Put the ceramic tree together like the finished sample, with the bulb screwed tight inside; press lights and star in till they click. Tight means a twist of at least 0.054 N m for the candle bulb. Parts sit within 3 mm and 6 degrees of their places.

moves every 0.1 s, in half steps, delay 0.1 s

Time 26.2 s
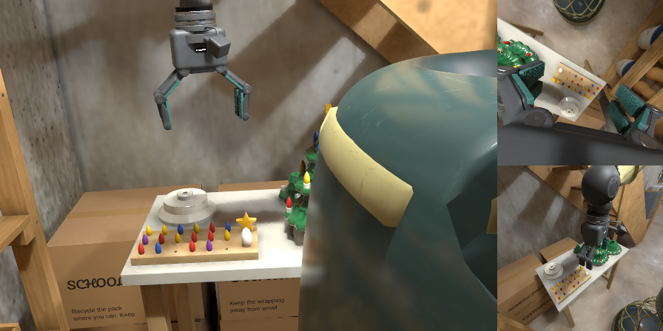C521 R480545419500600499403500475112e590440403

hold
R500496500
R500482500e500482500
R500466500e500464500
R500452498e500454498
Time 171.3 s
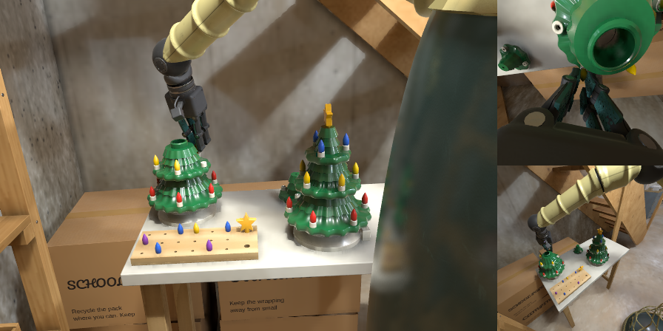C521 R464582508514595528411499546012e533475414

R500512500
hold
hold
hold
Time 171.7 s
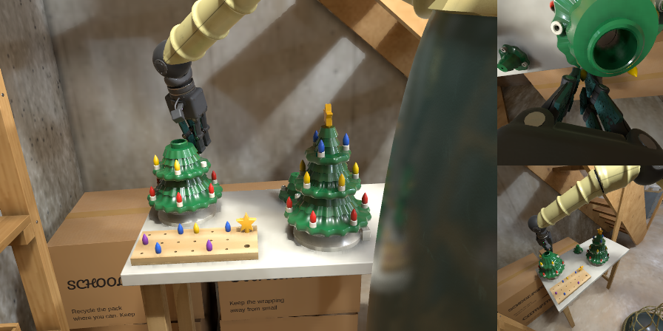C521 R464583508514595527411500546012e532476415

R501508498
R501510498
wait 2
R501504498
R501500498499500497510
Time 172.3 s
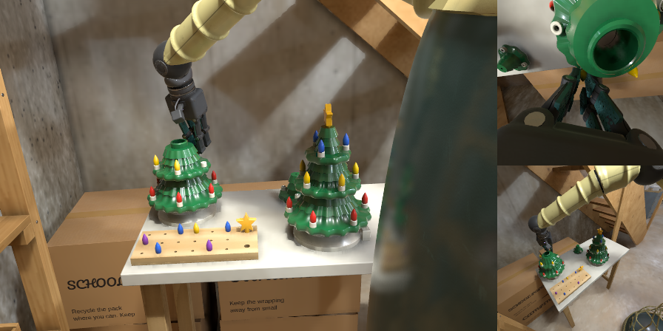C521 R464583508514595528411499546012e532476415

R500498500499500497508
R498498499500500500500
hold
R500496500
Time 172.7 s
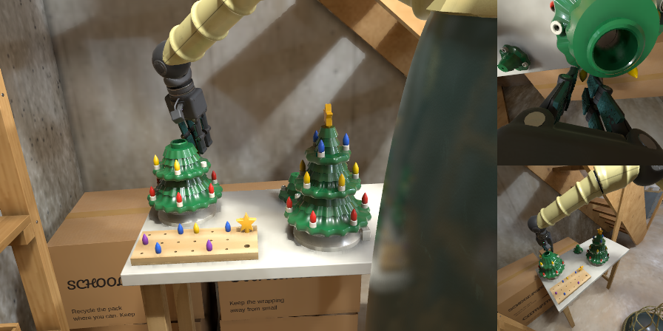C521 R464583508514595527411500546020e532476415

R500484500
R501466498
R500434494500502500500e512468489
R501412484500506500500e515454480
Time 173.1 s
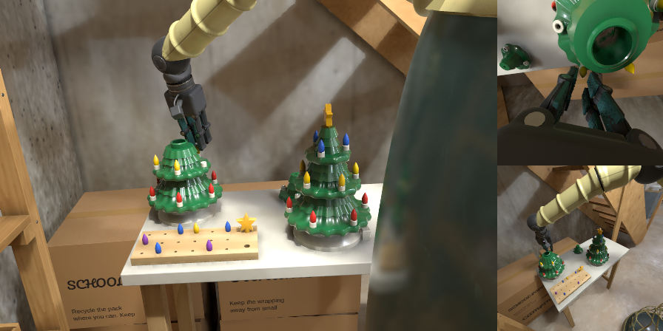C521 R464579508514595527411500546020e533474414

R504410451500518500500e507434458
R505426413500530500500e498424436
R506458386500538500500e486426422
R506496373498542499500e488444433
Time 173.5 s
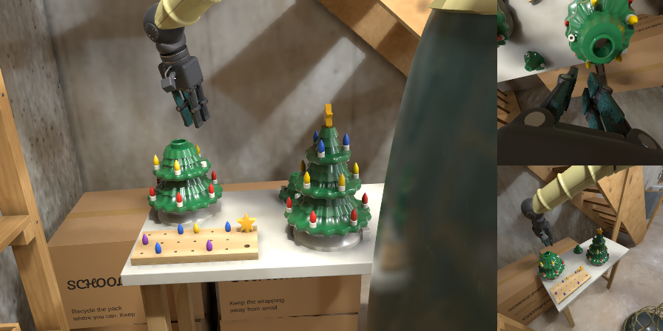C521 R464562498517595526418499557020e534460405

R506542378498544499500e497468465
R508578393498540499500e501494496
R505604413498532499500e498518518
R504618430498524499500e486536525
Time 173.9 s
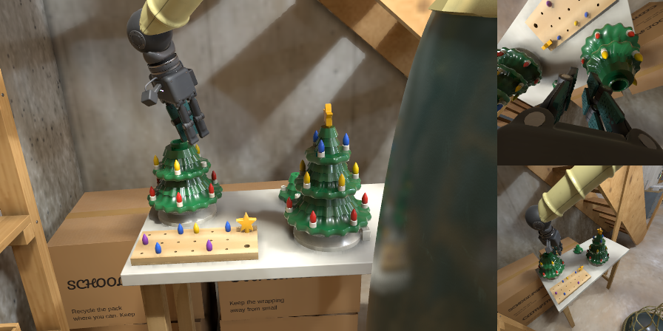C521 R466568473524595520439499579020e533452396

R502626454498516499500e485554539
R502626475e480564542
R501606492e477558530
R501578498499502502500
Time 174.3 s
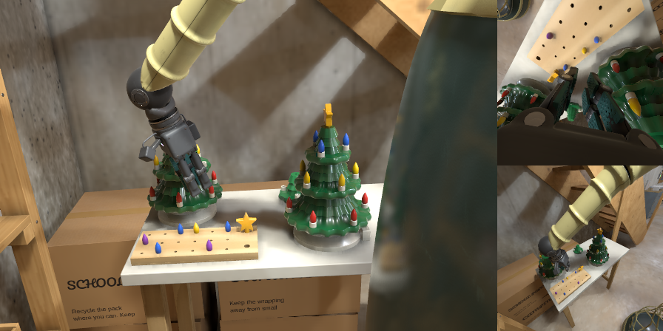C521 R466594462527595516449500586020e529463402

R499544497
R501520498
R500506500500498500500
R500502500
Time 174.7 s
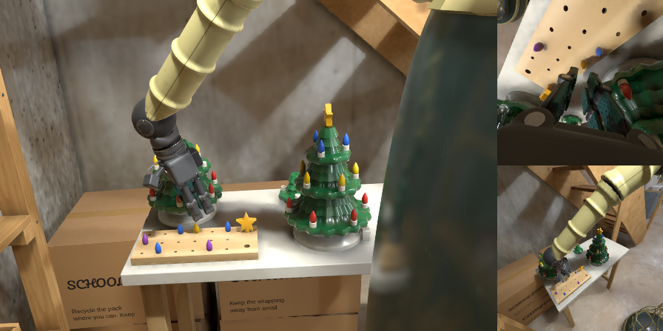C521 R466606461527595515450500587020e526469405

hold
hold
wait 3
R503514499e510510516
R505530497e515522530
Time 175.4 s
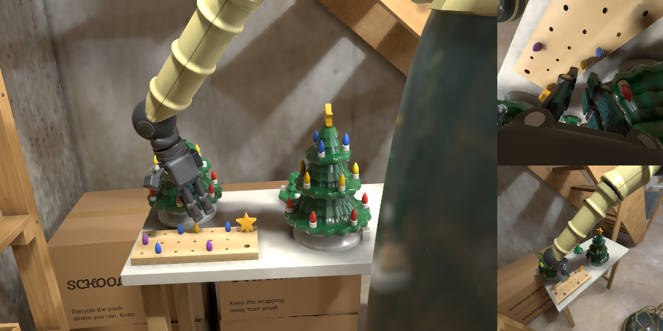C521 R466606462527595516449500586020e526469405

R504538499e507526523
R500534500e496522511
R499522497
R500510500500500500480
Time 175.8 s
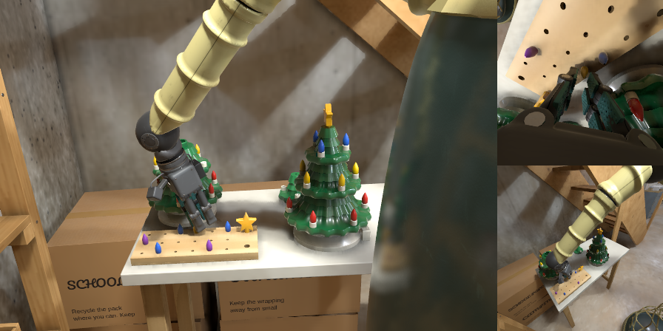C521 R467613461527595515449500586020e527474410

hold
R500502500
hold
R500500500
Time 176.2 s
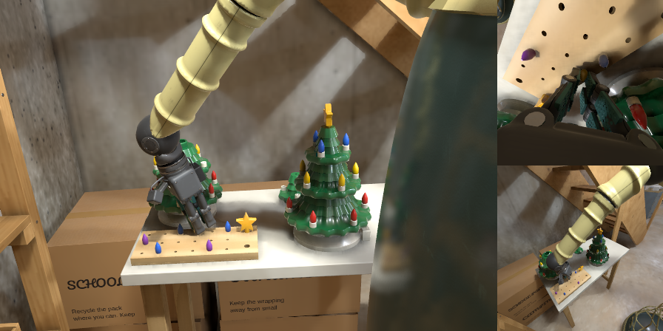C521 R467615461527595515449500586012e527475410

R500488500
R500470500
R501440498
R500414500502502501500e526450485
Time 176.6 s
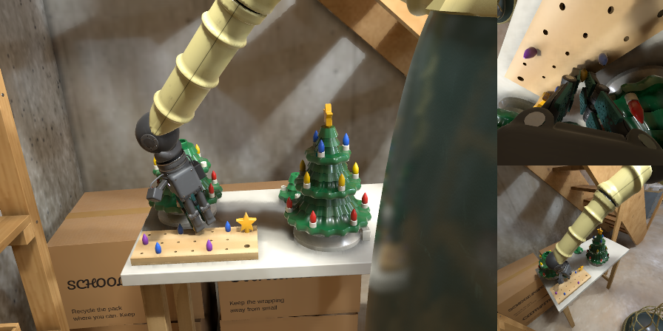C521 R467612461527595515449500586012e528473409

R501392504500506500500e536442487
R502382513498510499500e536446487
R504380533498524499500e532458492
R509390549498538499500e524482504
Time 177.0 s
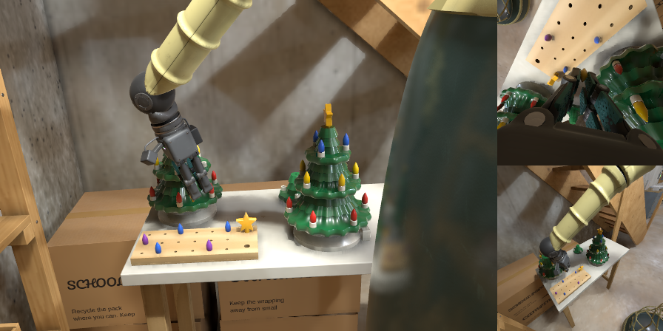C521 R467590463527595515453500588012e534461405

R512408573500552500500e513506517
R514436585500562500500e501532530
R512476584500562500500e491556539
R511510575501556498500e486570542
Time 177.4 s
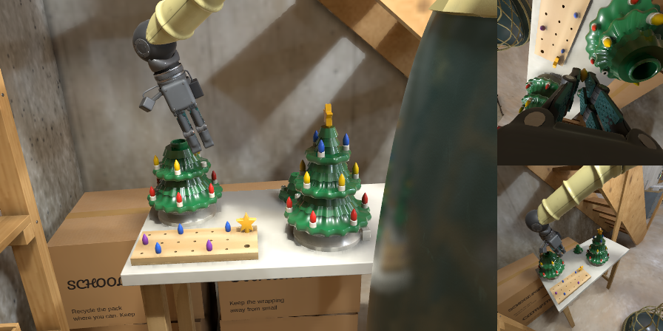C521 R469570477530595504487500599012e538461408

R507536549501536498500
R501544521502516501500
R501534504
R500516500
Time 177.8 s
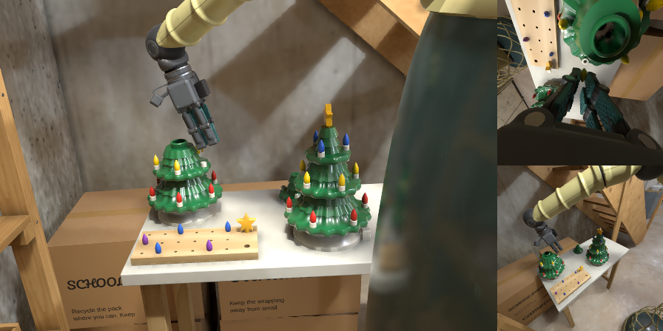C521 R471575488530595495516501599012e536473415

R500506500500500500500
R500504500
hold
hold
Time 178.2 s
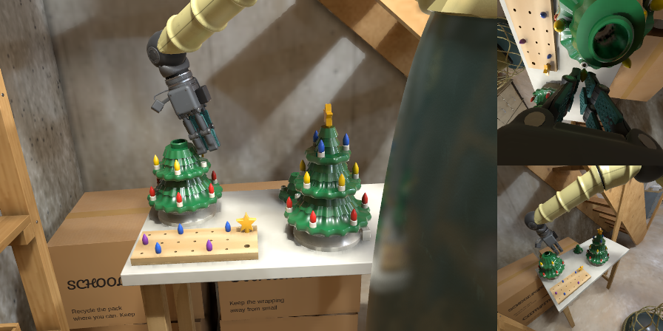C521 R471578488530595495516500599012e535474416

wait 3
R501502498
R501506498
R499510497
R499512497
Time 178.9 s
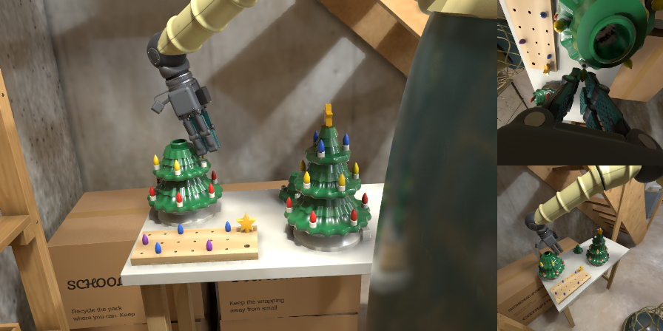C521 R471578488530595495516500599012e535475416

R500512500
R500510500
R500510500
R500510500
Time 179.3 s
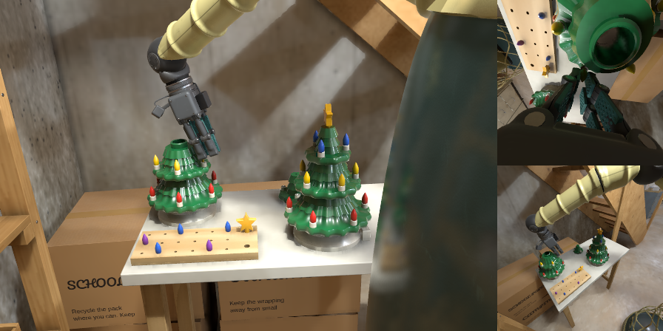C521 R471581488530595495516500599012e534476416

R500514500
R500516500
hold
hold
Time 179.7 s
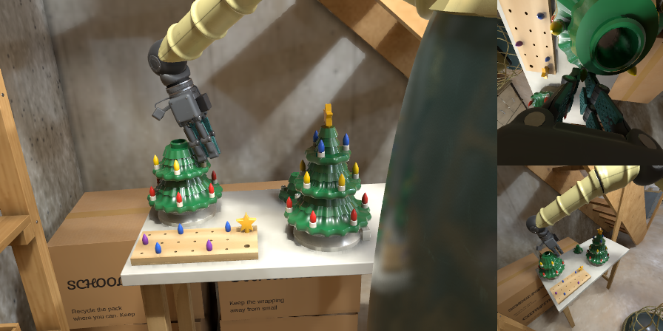C521 R471582488530595495516500599012e534477416

hold
hold
R500502500
R500500500500500500510
R500500500500500500508
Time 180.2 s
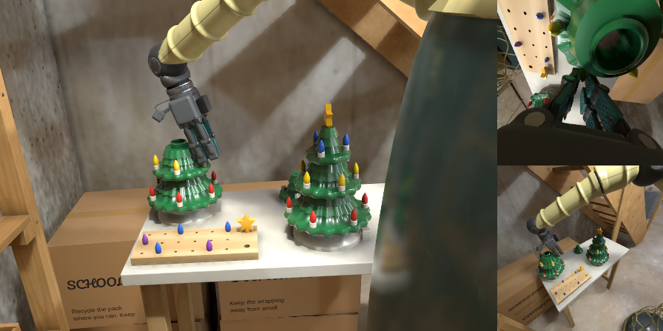C521 R471583488530595495516500599012e534477416

hold
hold
R500496500
R500486500
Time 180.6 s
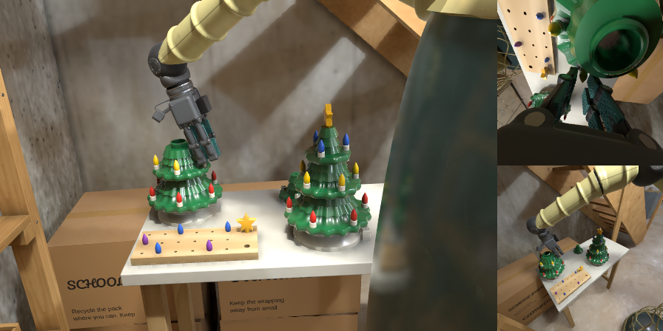C521 R471583488530595495516500599020e534477416

R503472499
R509454499500498500500e516472495
R520444498500492500540e527460494
R549456499501482504540e552438494
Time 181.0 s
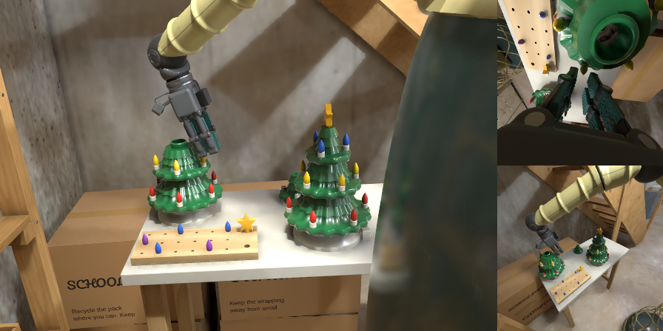C521 R472577488530595495515500599020e536473416

R580474501499472508540e578424498
R606492505499462510529e601426508
R618510511498456512500e615438516
R612534524498456512500e613468528
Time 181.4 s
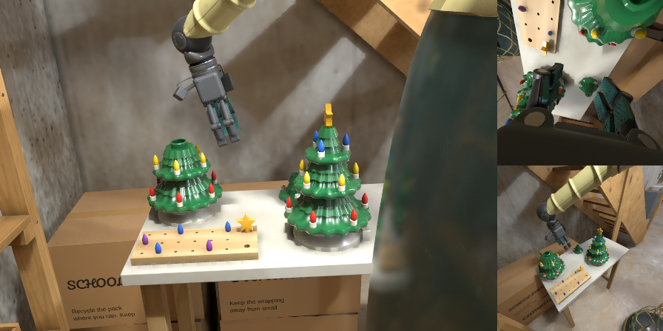C521 R487571488526597501495500600070e551459415

R601552537496458511500e602500542
R590570546495462509500e590526553
R579578553495464509500e579542555
R569580552496468507500e569552554
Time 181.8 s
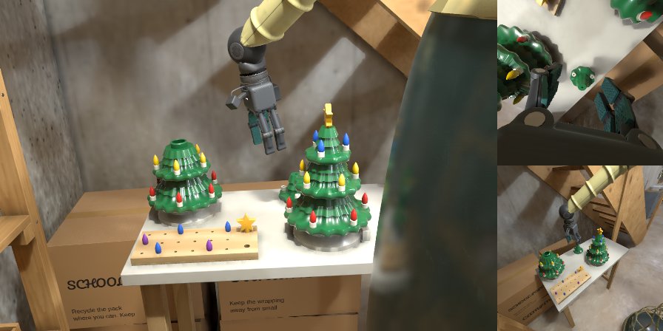C521 R510582496516599506464500593070e574457423

R560574547498472506500e558552546
R542560533499480504500
R525544519499488504500
R510524508
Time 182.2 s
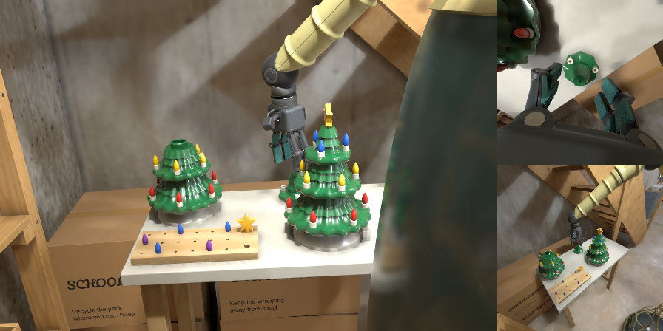C521 R523598505510599506445500584070e586468433

R504512501
R500504500
R498502499
hold
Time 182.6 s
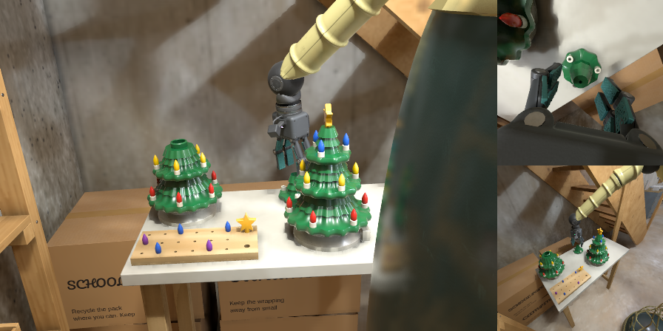C521 R525601506509599506444500583070e587470435

R500500500
hold
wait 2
R501512503500500500488
R503526503
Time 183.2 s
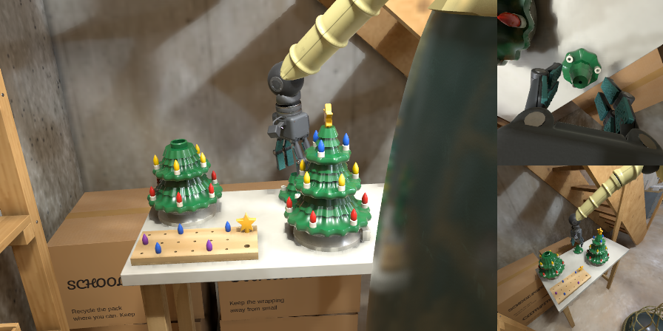C521 R525602507509599506444500583070e587470435

R503536503
R501536503e496524511
R500526500
R501514498500500500460
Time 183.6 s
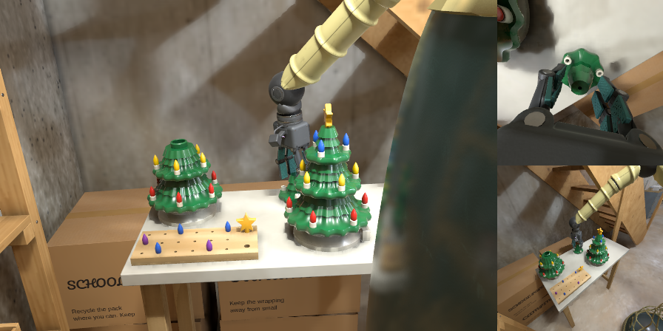C521 R525609507509599506444500583058e586475437

R499504497500500500460
R498500499500500500460
R500500500500500500490
R500498500500500500490
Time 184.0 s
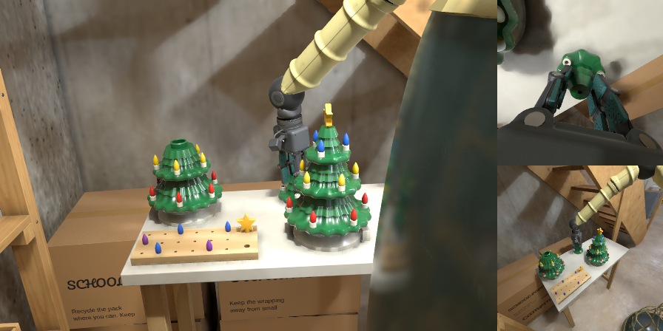C521 R525610507509599506444500583039e586476438

R501486498500500500490
R496470499
R483442494
R467418491e496462480
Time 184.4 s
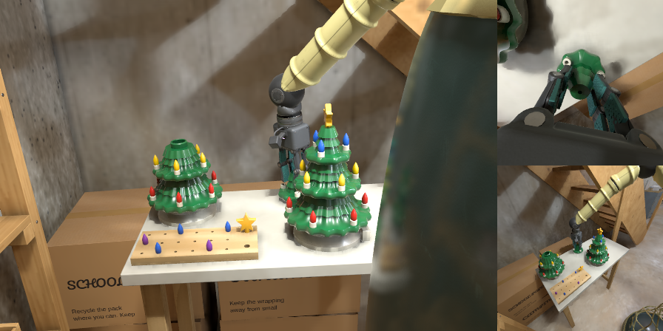C521 R525608507508599506444500583039e586474437

R447398489e490456473
R433388486e478456470
R425384484e471458467
R421386483500498500500e468462469
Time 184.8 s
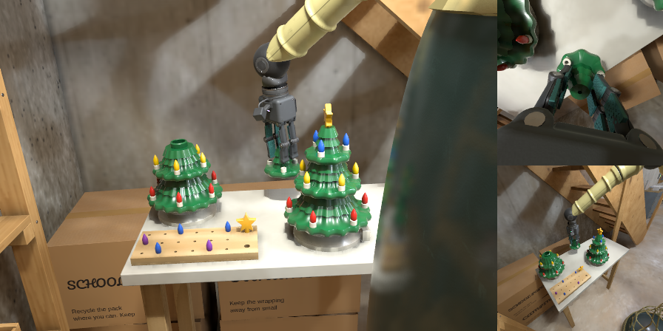C521 R515587505508599506444500583039e583465431

R418390482e462468469
R413394482e453476470
R404406479e442488473
R392420477e430498475
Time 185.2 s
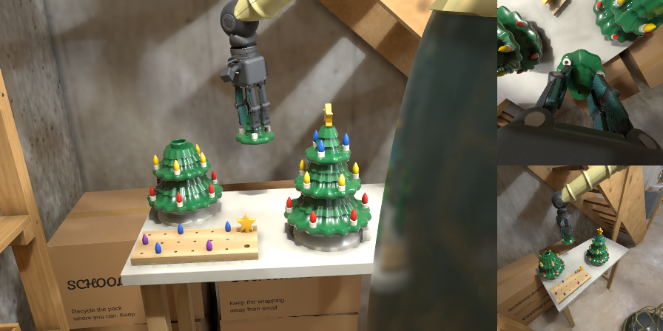C521 R497564501508599506443500582039e575458424

R380448474e416516481
R374474474e406532484
R378500475e406544486
R390514477502498501500e413550488
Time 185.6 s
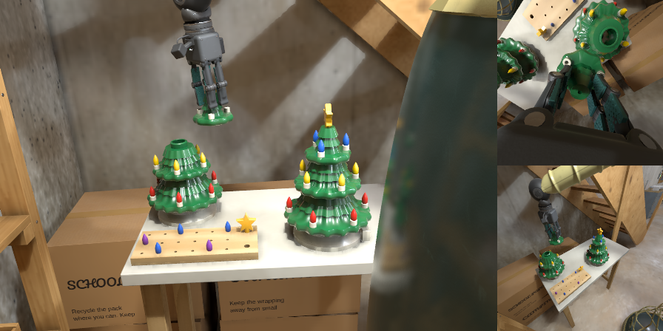C521 R472551496509599505443501582039e557461420

R421528483
R455532490
R482526496
R496514499
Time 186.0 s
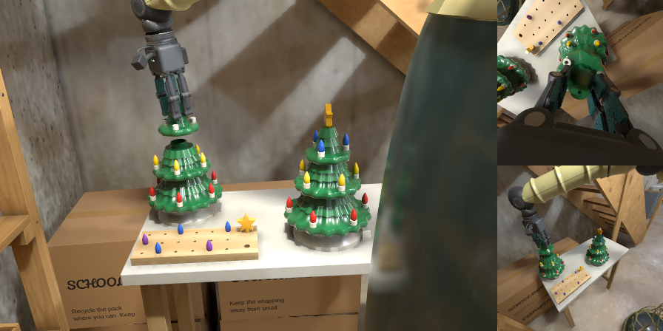C521 R454557492509599506442500582039e543471418

R500506500
hold
hold
hold
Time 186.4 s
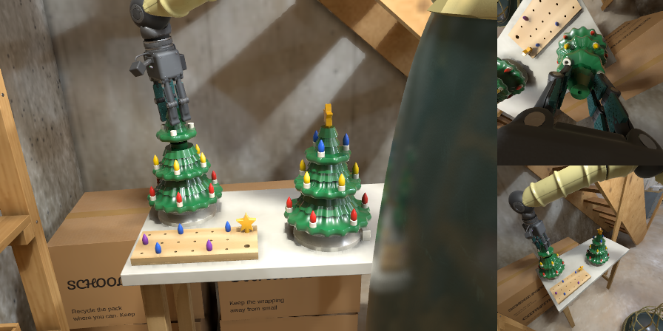C521 R453559492509599506442500582039e542472419

hold
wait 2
R500502500
R500506500
R501508498
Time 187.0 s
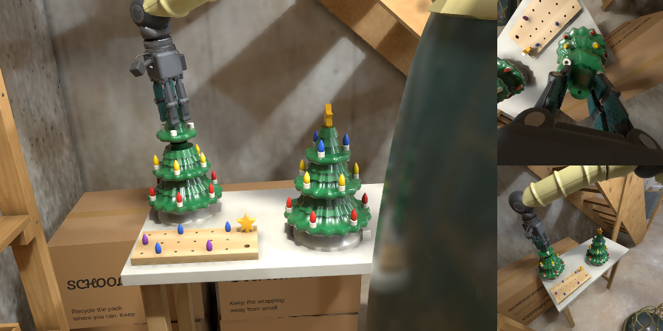C521 R453559493509599506442500582039e542472419

R501510498
R502510501
R500510500
R500510500
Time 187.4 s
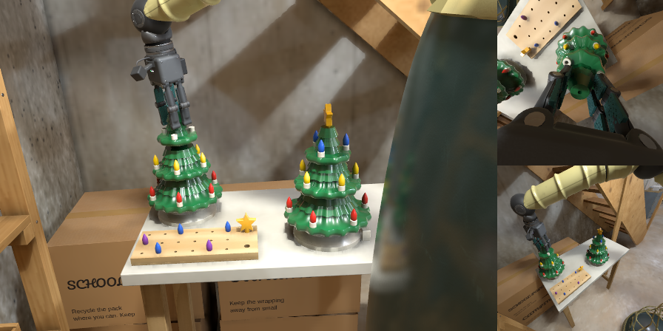C521 R453562493509599506442500582039e542473419

R501510498
R501496498
hold
hold
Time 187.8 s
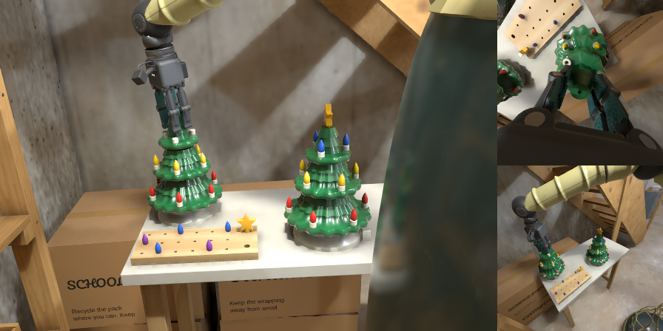C521 R453563493509599506442500582039e542473419

hold
hold
hold
hold
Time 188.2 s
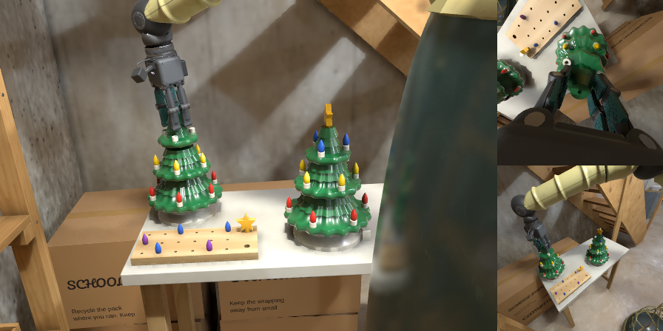C521 R453562493509599506442500582039e541473419

R500498500
R501500503
R501504503
R500508500
R500510500
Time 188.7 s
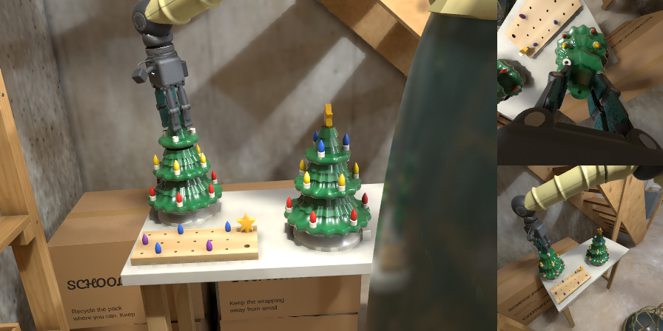C521 R453563493509599506442500582039e541473419

R500510500
R500508500
hold
hold
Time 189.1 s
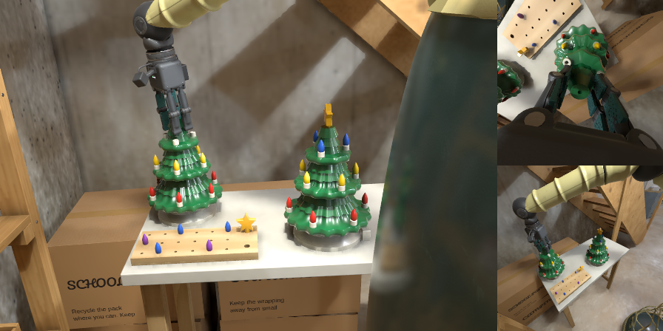C521 R454565493508599506442500582039e541474420

R499500497
R501500498500500500517
hold
R500498500
hold
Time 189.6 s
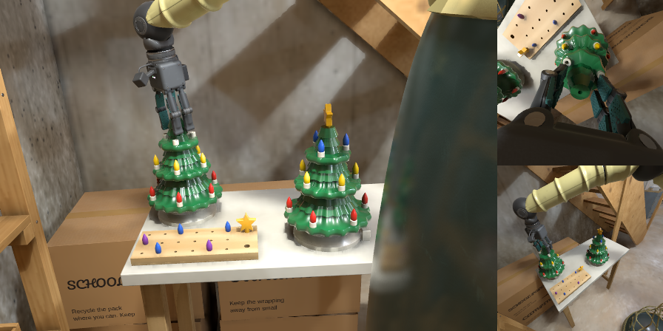C521 R454565493508599506442500582056e541474420

hold
R500486500
R501470498
R499444496
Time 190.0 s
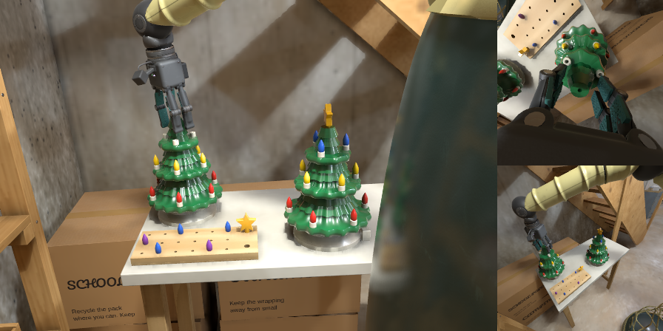C521 R453563493508599506442500582056e541474419

R499430485501500498464
R497436459504496495500e505454472
R493460430504492493500
R491494406507492492500
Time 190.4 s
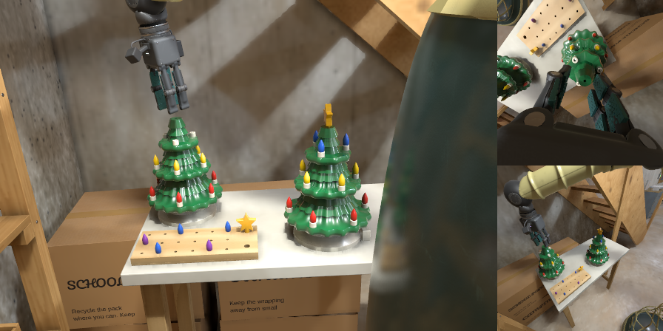C521 R453550487510599508441500580030e542466415

R490524396508490490500
R489558400508490490500e477468455
R491584413505492491500e471490467
R493604426504492493500e464506476
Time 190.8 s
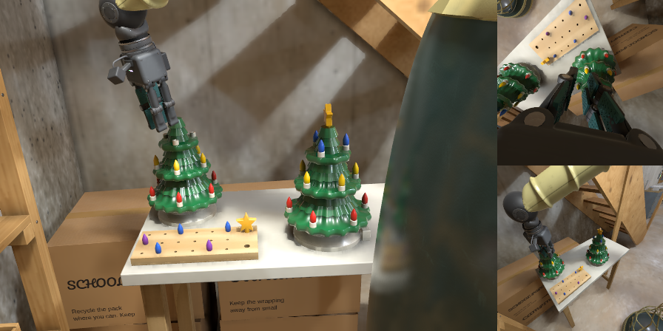C521 R451558466516598515435499576020e539455404

R493610437504494493500e458518480
R495614439504494495500e453526483
R495614446504494495500e462538500
R496612448503496497500e470548515
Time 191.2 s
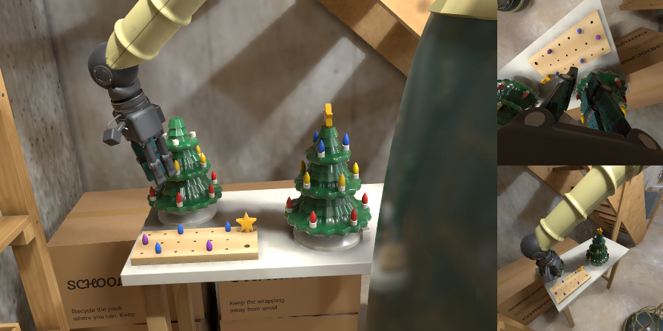C521 R450582452520596519431500573020e530458399

R495604456503496497500e481554527
R497584465503496499500e484548524
R499560479503498499500e493538523
R499534489e501528523
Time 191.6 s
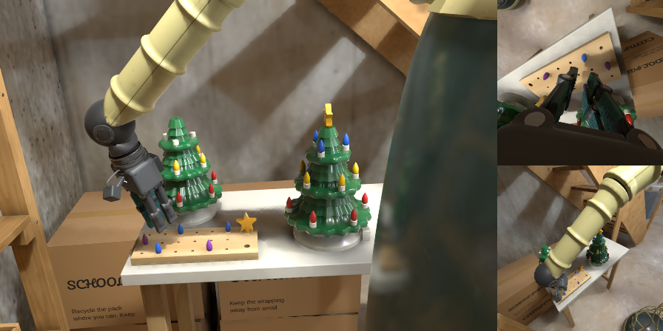C521 R449603444522595522429500571020e525469404

R499516497e506518519
R499508502e507510511
hold
hold
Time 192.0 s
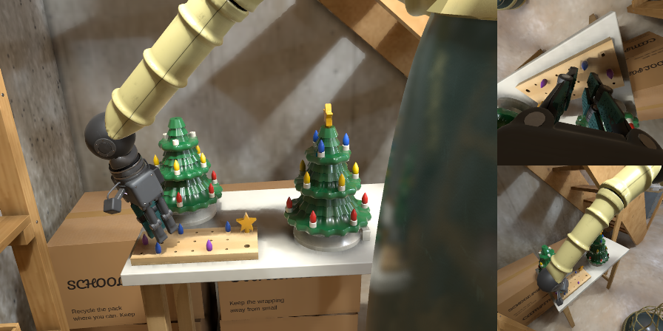C521 R448607443522595522429500571020e525474407

hold
hold
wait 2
R500514500
R502526501
